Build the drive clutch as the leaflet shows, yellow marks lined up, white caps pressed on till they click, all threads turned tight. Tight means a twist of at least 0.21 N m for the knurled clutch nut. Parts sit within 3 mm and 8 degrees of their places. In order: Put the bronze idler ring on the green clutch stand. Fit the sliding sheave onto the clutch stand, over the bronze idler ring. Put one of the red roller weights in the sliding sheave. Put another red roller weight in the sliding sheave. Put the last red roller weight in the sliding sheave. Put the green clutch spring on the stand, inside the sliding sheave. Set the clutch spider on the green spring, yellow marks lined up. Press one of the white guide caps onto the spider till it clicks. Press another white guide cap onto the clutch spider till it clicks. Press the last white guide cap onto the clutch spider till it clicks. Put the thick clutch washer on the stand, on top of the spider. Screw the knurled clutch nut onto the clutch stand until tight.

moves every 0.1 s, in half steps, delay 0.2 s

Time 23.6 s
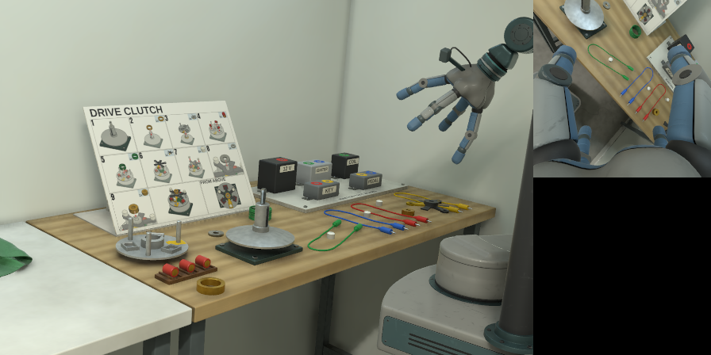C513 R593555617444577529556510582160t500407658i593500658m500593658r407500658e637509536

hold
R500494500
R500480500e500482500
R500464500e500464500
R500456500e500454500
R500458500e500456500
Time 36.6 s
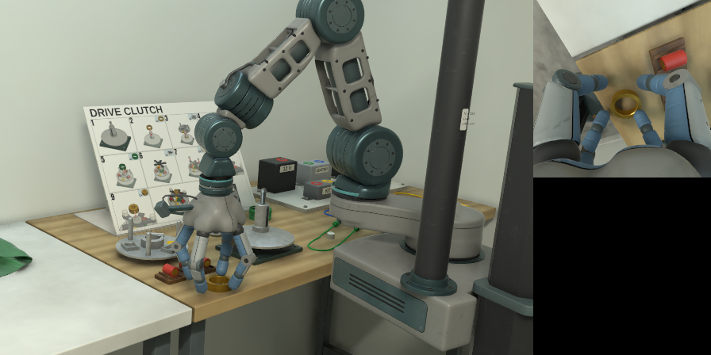C513 R484619543501600502535498594063t500459657i542500657m500541658r458500658e528501559

R500446500m500499499
R500454500m500499498
R500472500
R500488500m500499498
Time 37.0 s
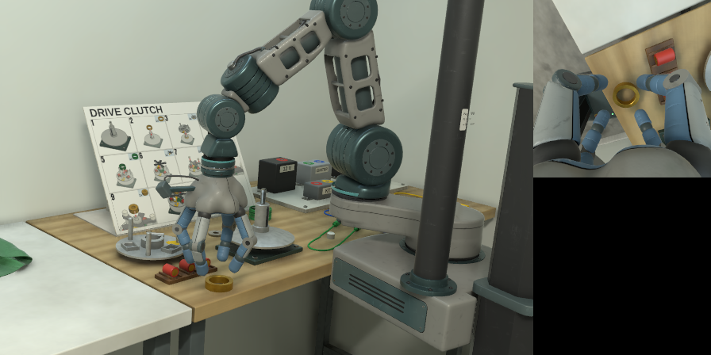C513 R484611542500600500535500594065t500459657i542500657m500542660r458500658e534499562

hold
Rm500500499
hold
R501502502
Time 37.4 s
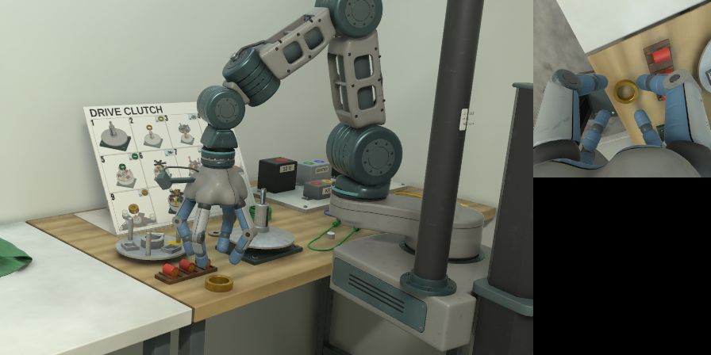C513 R483608542500600500535500594063t500459657i542500657m500541657r458500658e536498563

R509516509
R517532516
R518546518
R514552515
R509544509
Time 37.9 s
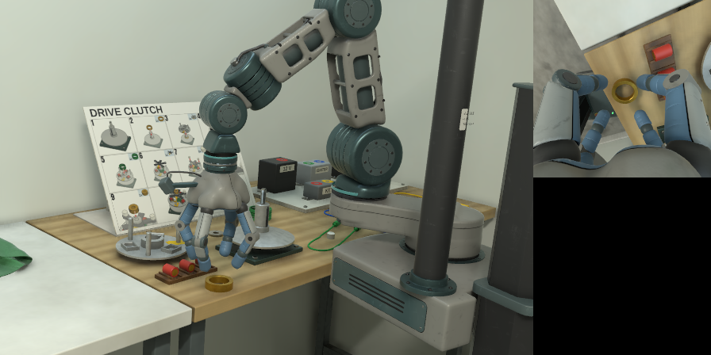C513 R486613545500600500535500594064t500459657i542500657m500542657r458500658e535499563

R504532505
R501522502
R500518500
hold
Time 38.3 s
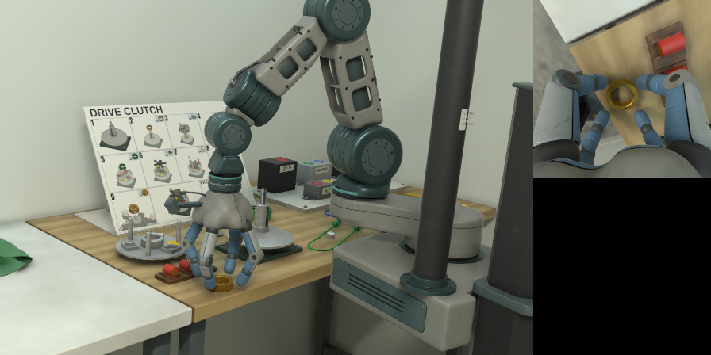C513 R487621546500600500535500594064t500459657i542500657m500542657r458500658e530500562

R500504500
hold
hold
R500502500
R500500500t500504500i495500500m500496500r505500500
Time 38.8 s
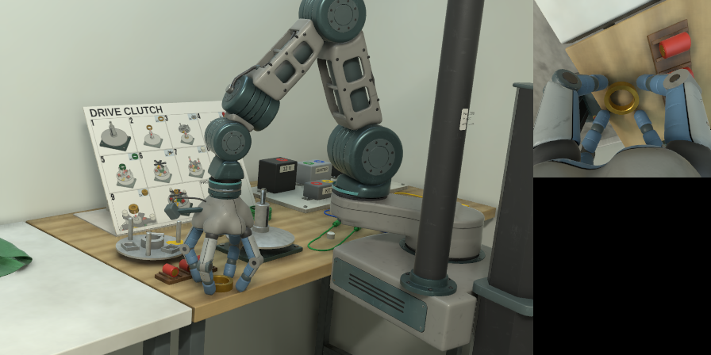C513 R487622546500600500535500594064t500459657i542500657m500542657r458500657e529501562

hold
Rt500505500m500496500r505500500
Rt500505500i496500500m500496500r505500500
Rt500505500i496500500m500496500r505500500
Rt500505500i496500500m500496500r505500500
Rt500499500i496500500m500496500r505500500
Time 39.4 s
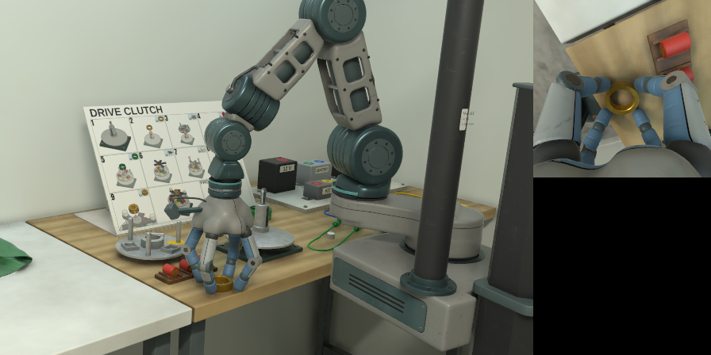C513 R487622546500600500535500594054t500464657i537500657m500537657r463500657e529501562

Rt500501500i499500500m500500501r501500500
Rt500505498i493500498m500493498r507500497
Rt500510497i486500495m500486495r514500495
Rt500513495i481500492m500481492r520500492
Rm500482493
Ri482500493r518500493
Rt500511496
hold
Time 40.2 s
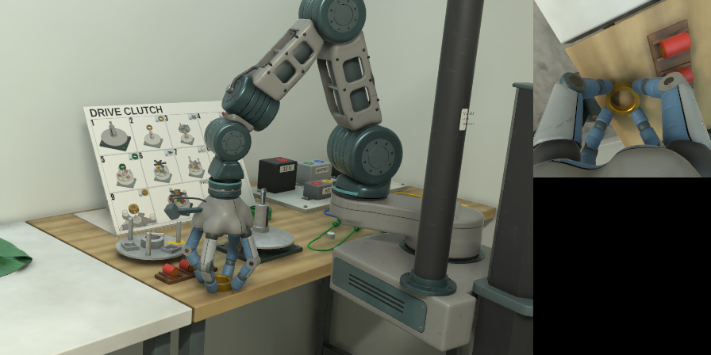C513 R487622546500600500535500594046t500468657i533500657m500533657r468500657e529501562

hold
R500480500
R502458504
R507440519499500507500
R514430540499500516500
R526424563501500530500e629486585
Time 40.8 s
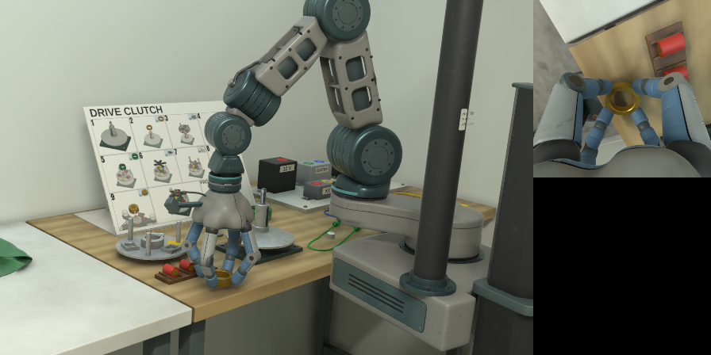C513 R487618547500600500535500594046t500468657i533500657m500533657r468500657e533500563

R533422579504500540500e650496610
R535424592506502532500e636504610
R534428595509502518500e609508590
R532432595508500503500e584504564
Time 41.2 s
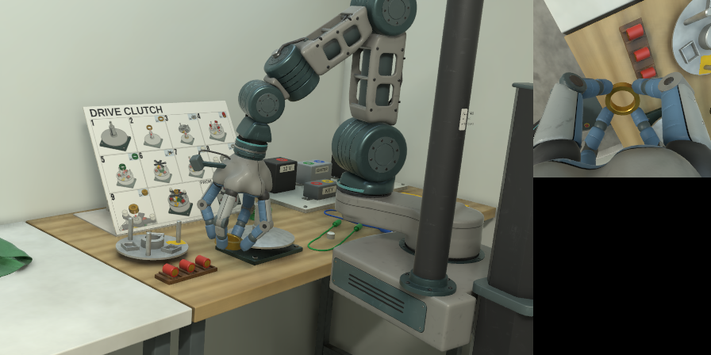C513 R491603558480598501534506594046t500468657i533500657m500533657r468500657e558496579

R532436600506500490500e564498536
R532442604500502471500e528496507
R528452602494500459500
R524472593491500462500
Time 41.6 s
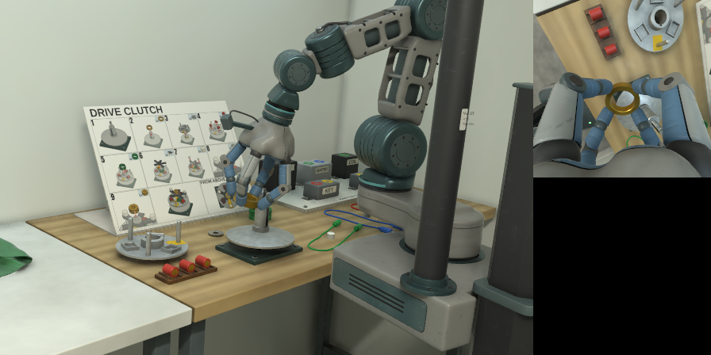C513 R499588579474596506535503594046t500468657i533500657m500533657r468500657e578497594

R519494577492500475500
R513516547496500486500
R505528520
R500522504
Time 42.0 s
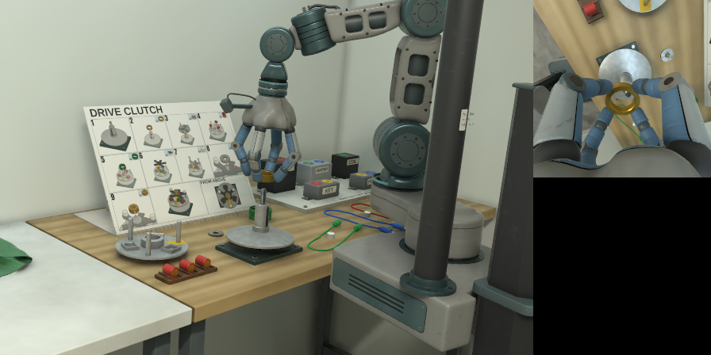C513 R505582598498600501535500594046t500468657i533500657m500533657r468500657e575497593

hold
hold
hold
R499516498
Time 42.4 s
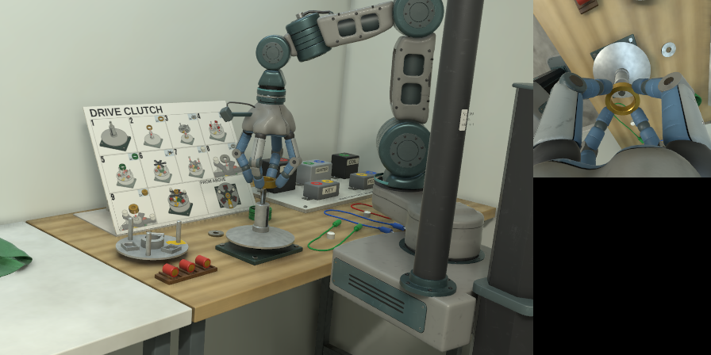C513 R506586601500600500535500594046t500468657i533500657m500533657r468500657e573497594

R499534498
R499542498
R499538498
R499532498
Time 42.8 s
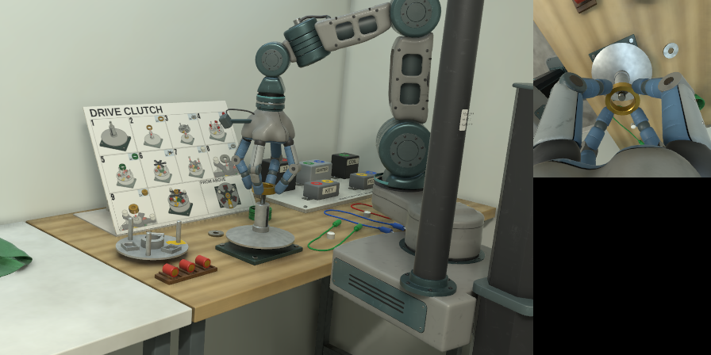C513 R505591600500600500535500594046t500468657i533500657m500533657r468500657e572497594

R499530498
R500530500
R500530500
R500532500
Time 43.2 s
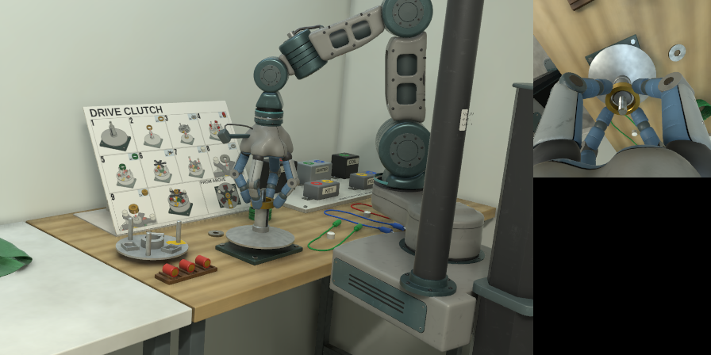C513 R505598600500600500535500594046t500468657i533500657m500533657r468500657e568497594

R500530500
R502530499
R502530499
R500530500
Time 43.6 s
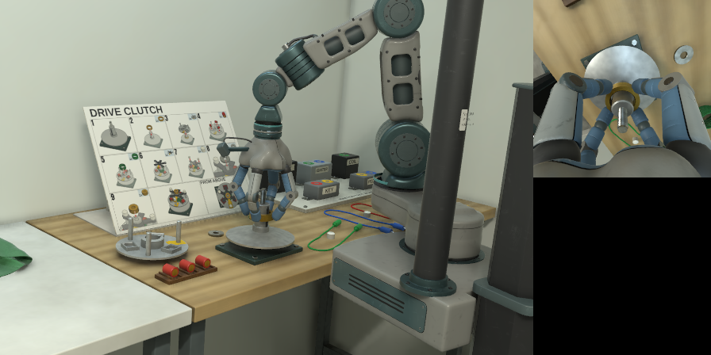C513 R505605600500600500535500594046t500468657i533500657m500533657r468500657e564498595

R500526500i482501493r518501493
R501514502i482501493r518501493
Ri483501493r518501493
Ri483501493r518501493
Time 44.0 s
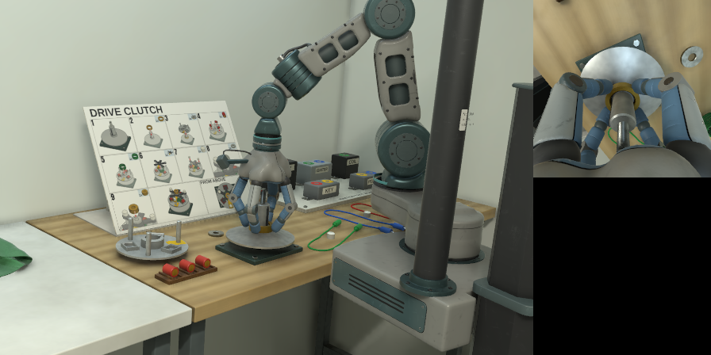C513 R505611600500600500535500594046t500468657i533500657m500533657r468500657e560498595

Ri482501493r518501493
Ri483501493r518501492
R500500500t500506498i491501497m500491497r509501497
Rt500501500i501500500m500501500r500500501
Rt500498500i502500500m500502500r498500500
Rt500496500i504500500m500504500r496500500
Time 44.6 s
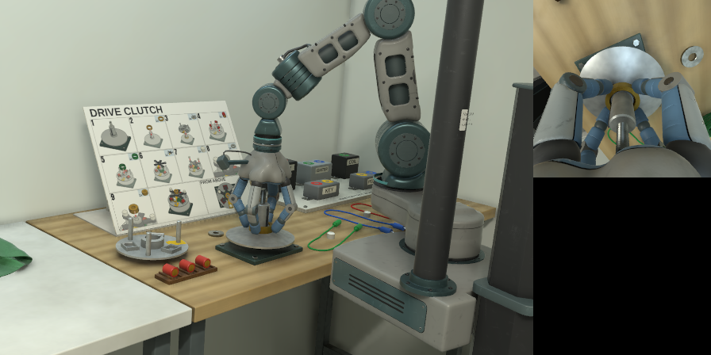C513 R505611600500600500535500594046t500468657i533500657m500533657r468500657e560498595

Rt500496500i504500500m500504500r496500500
Rr497500500
Rt500497500r497500500
hold
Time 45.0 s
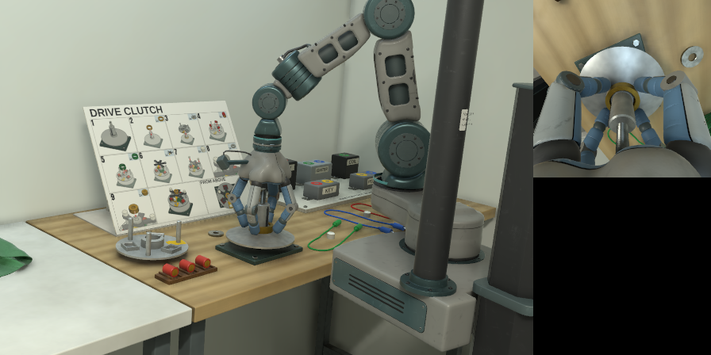C513 R505611600500600500535500594055t500464657i538500657m500538657r464500658e560498595

Ri501500500r498500500
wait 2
R500480500
R499456498t500499500
R497428499502494504500
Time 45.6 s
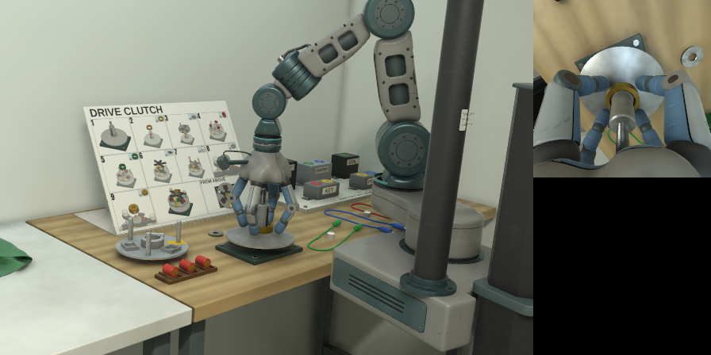C513 R505610600500600500535500594059t500461657i539500657m500539657r461500658e561498595

R495406498503488507500
R484390494510480517500
R472386489516474525500
R453390485518468529500
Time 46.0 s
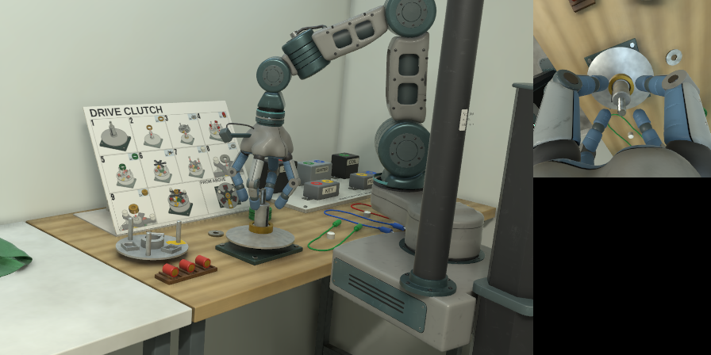C513 R504594600495600502530499595060t500460657i539500657m500539657r461500658e569497594

R434402483519464526500
R414422477515460517500
R398444471512458507500t500494500i507500500m500507500r493500500
R383474469511458504500t500482500i519500500m500519500r481500500
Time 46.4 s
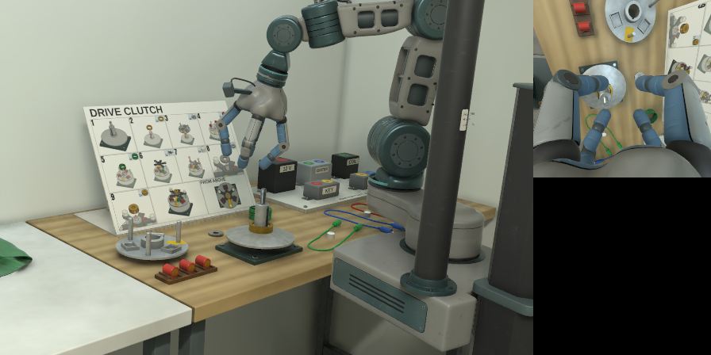C513 R490570596473596511504490599060t500460657i539500657m500539657r461500658e578497593

R382504470509460500500t500471500i529500500m500530500r471500500
R387534472505460491500t500466500i536500500m500537500r464500500
R394560473501460479500t500464500i534500501m500534501r466500500
R408586479498464468500m500524500r475500500
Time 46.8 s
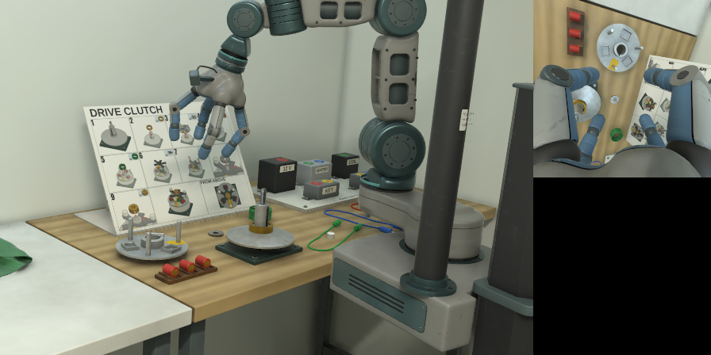C513 R469568591471595509478485596103t500438658i560500658m500560658r440500658e562497589

R426600484496468464500i516500499m500515499r484500499
R451604490494474469500
R472598493496480478500m500504499
R490576498498488490500
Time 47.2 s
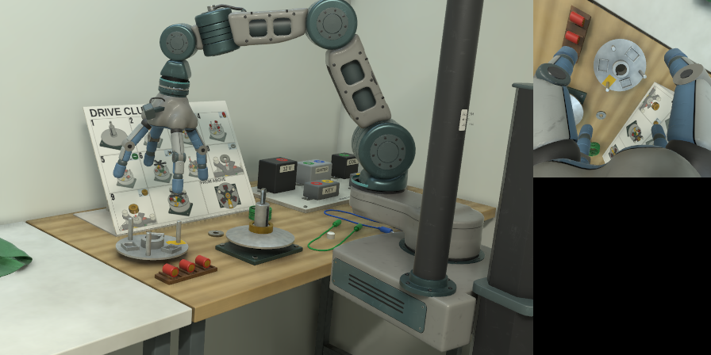C513 R452586586493600502452495588160t500408657i590500658m500590658r409500658e531505586

R497552499499494498500
R501524502e497512508
hold
R500500500
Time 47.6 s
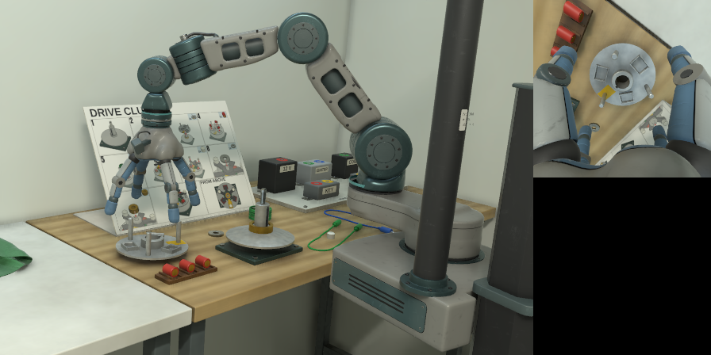C513 R450600586501600500445500583160t500408657i593500657m500592657r407500658e518512585

hold
hold
hold
R500520500
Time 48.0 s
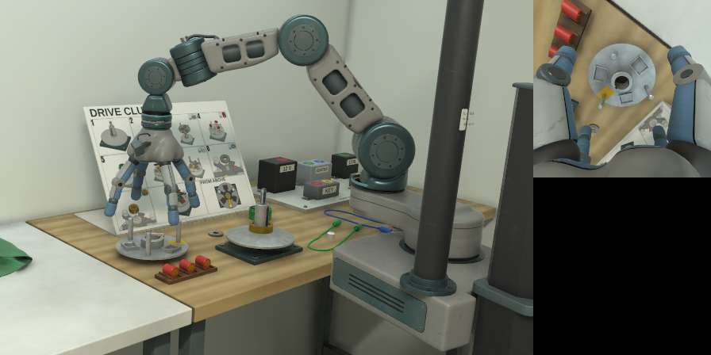C513 R450601586500600500445500584160t500408657i593500657m500592657r407500658e518513586

R500542500
R500560500
R500564500
R502560499
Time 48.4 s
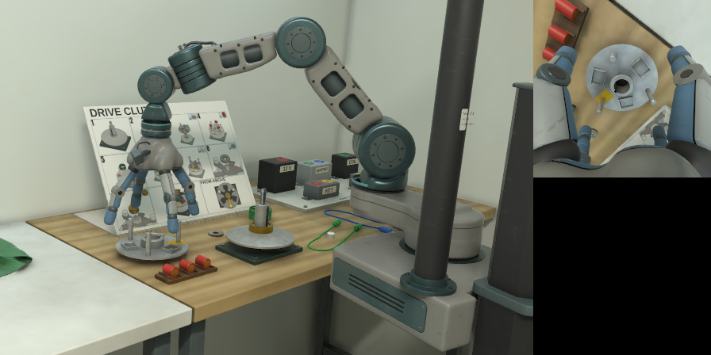C513 R450607586500600500445500584160t500408657i593500657m500592657r407500658e517515586

R503552501
R501538502
R500528500
R500514500
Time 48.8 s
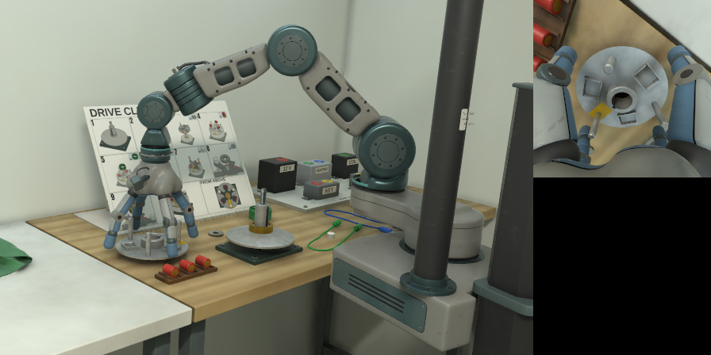C513 R450619586500600500445500584160t500408657i593500657m500592657r407500658e514519586

hold
hold
Rt500505500i495500500m500495500r505500500
hold
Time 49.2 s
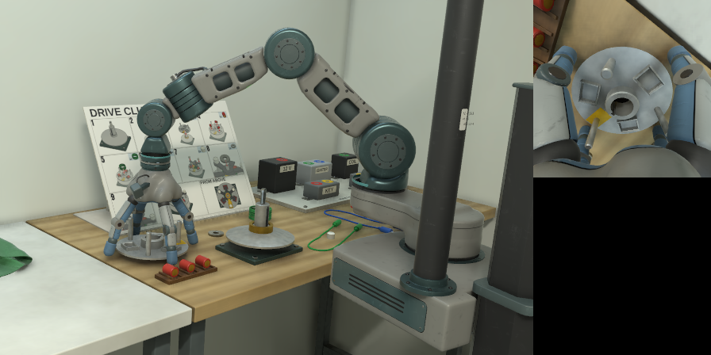C513 R450621586500600500445500584160t500408657i593500657m500592657r407500658e512520586

Rt500505500i495500500m500495500
Rt500505500i496500500m500495500r504500500
Rt500505500i496500500m500495500r504500500
Rt500504500i496500500m500495500r504500500
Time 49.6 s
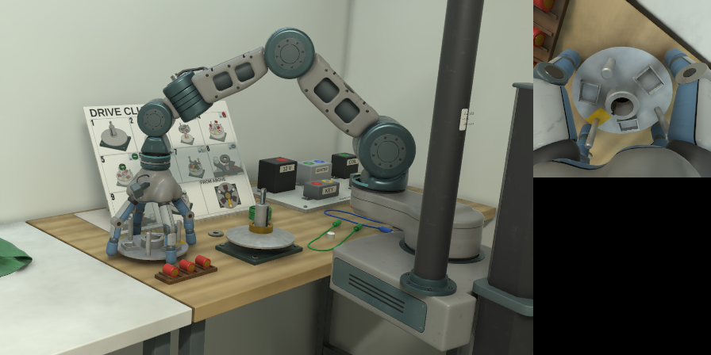C513 R450621586500600500445500584153t500414658i587500658m500586658r413500658e512520586

Rt500504500i496500500m500496500r504500500
Rt500499500i496500500m500496500r504500500
Ri501500500m500496500r504500500
Rm500501500
Rt500505501i494500501m500495501r504500501
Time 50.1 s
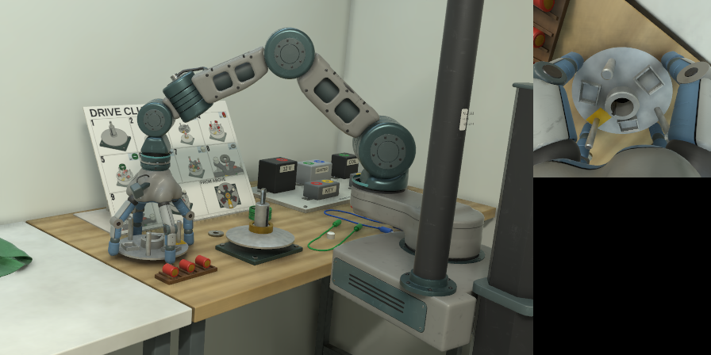C513 R450621586500600500445500584146t500416657i583500657m500581658r419500658e512520586

Rt500513502i482500503m500484503r515500503
Rt500519502i471500503m500472502r526500503
Rt500520502i470500503m500471502r529500502
Rr528500502
hold
R500500500
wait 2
R500482500
R500458500500502500500
R507428501502512508500
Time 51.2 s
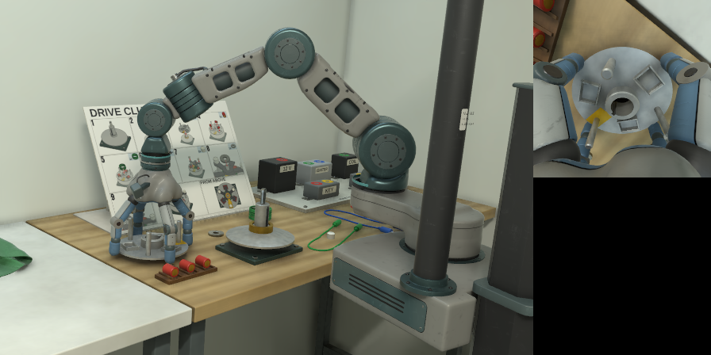C513 R450621586500600500445500584141t500419658i582500658m500579658r421500658e512520586

R520406504501522517500
R535406508503532530500
R548416513503542539500
R565424516500550538500
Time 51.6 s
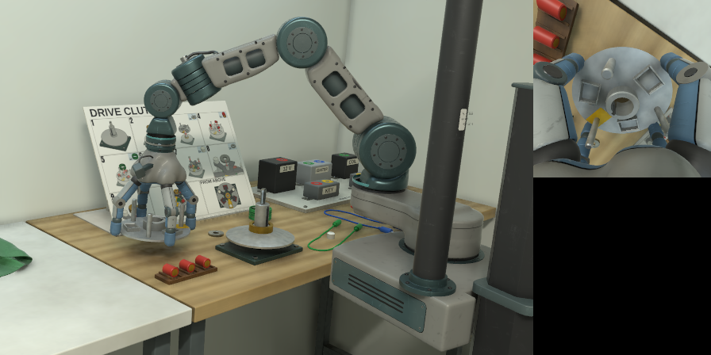C513 R451609586494600501452496588141t500419658i582500658m500579658r421500658e520513586

R579428518495558531500
R593434522488566517500
R601442525482570504500
R600452528479570492500
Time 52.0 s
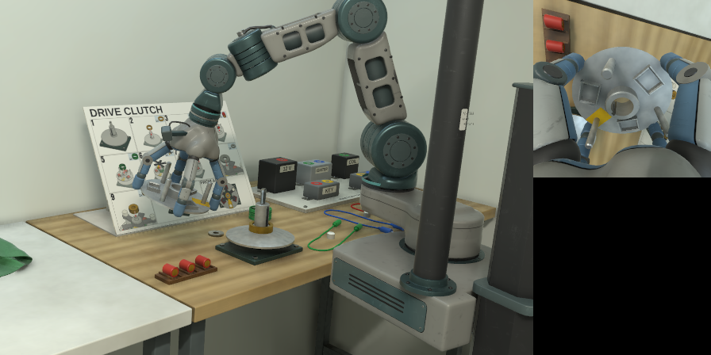C513 R466591590469595509495489599141t500419658i582500658m500579658r421500658e554498589

R600462528478566482500
R593472529479558470500
R588482527481548465500
R580496524484540470500
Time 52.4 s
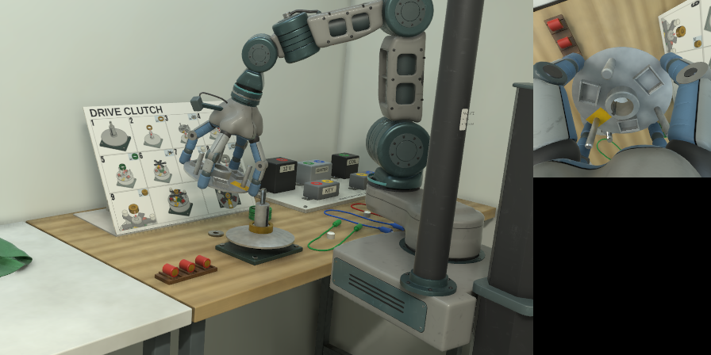C513 R485583595477597509538501593141t500419658i582500658m500579658r421500658e568497592

R572510521487530477500
R549530514493518486500
R523548507
R504550500
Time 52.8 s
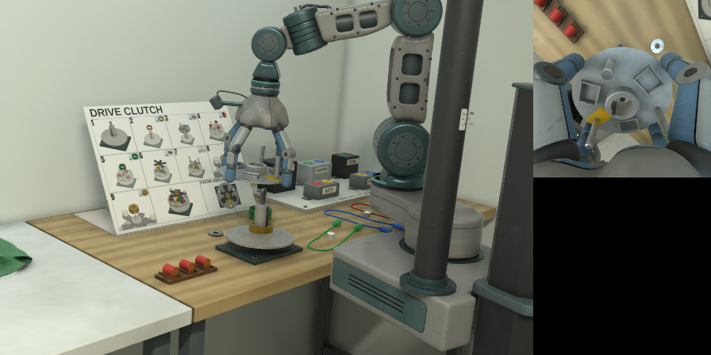C513 R502583600498600501564501577141t500419658i582500658m500579658r421500658e573497593

R502538499i471501503m499471502r527501502
R500520500i471501503m499471502r527501502
R500504500i471501503m499471502r527501502
Ri471501502m499472501r527501501
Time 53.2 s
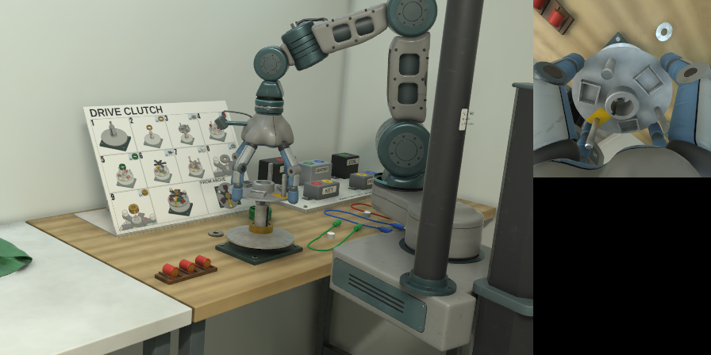C513 R505593601501600500566500575141t500419658i582500658m500579658r421500658e570497594

Ri471501502m499472501r527501501
Ri471501503m498472502r527501502
R502498499501500502500i471501503m498472502r527501502
R501500497i471501502m498472501r527501502
R501506497i471501502m498472501r527501502
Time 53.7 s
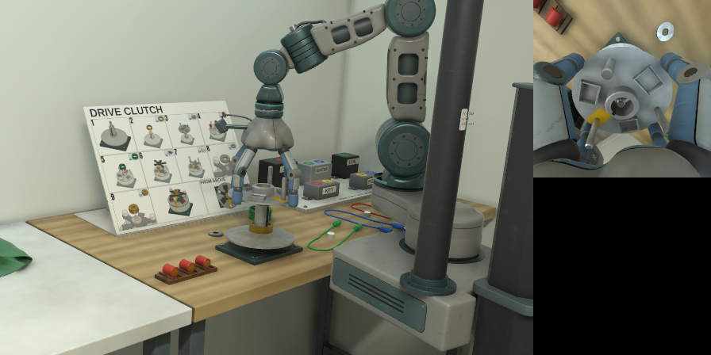C513 R505594601501600500566500575141t500419658i582500658m500579658r421500658e569497594

R501514497i471501503m498472502r527501502
R502522499i471501503m498472502r527501502
R502526499i471502503m498472502r527502502
R500528500i471502502m498472501r527502502
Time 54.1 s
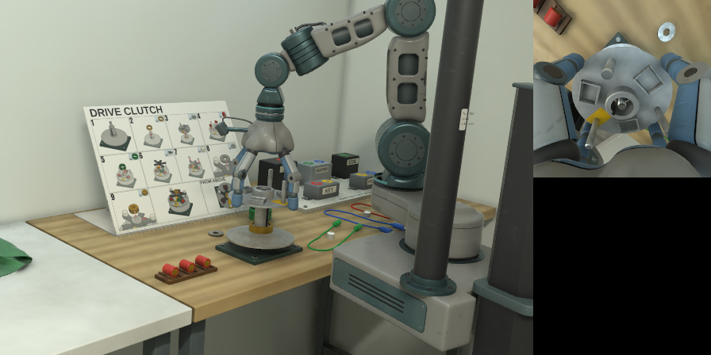C513 R505596600500600500566500575141t500419658i582500658m500579658r421500658e569497594

R500526500i471502502m498472501r527502502e484504508
R500526500i471502503m498472502r527502502e486506507
R502524499i471502503m498472502r527502502e486504504
R500518500i471502503m498472502r527502502
